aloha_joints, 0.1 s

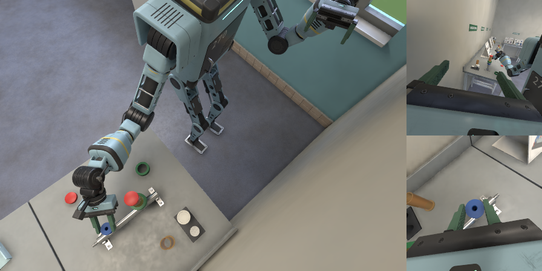R joints 3 30 78 88 -144 73 -26, 174 -826 106, 51 -50 -69, -70 -71 -1, 40. L joints 50 0 7 118 88 -98 151, 413 82 432, 7 -100 -7, -99 -6 -9, 110. Torso joints 500. Base. Camera 443 -631 941, -23 33 -92, 80 60 1
[0.873, 0.001, 0.115, 2.060, 1.537, -1.708, 2.629, 1.00, 0.060, 0.516, 1.354, 1.536, -2.506, 1.274, -0.448, 0.37, 0.500, 0.000, 0.000, 0.000]

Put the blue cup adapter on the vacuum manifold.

[0.873, 0.002, 0.116, 2.061, 1.537, -1.709, 2.630, 1.00, 0.060, 0.511, 1.350, 1.527, -2.507, 1.262, -0.453, 0.28, 0.500, 0.000, 0.000, 0.000]
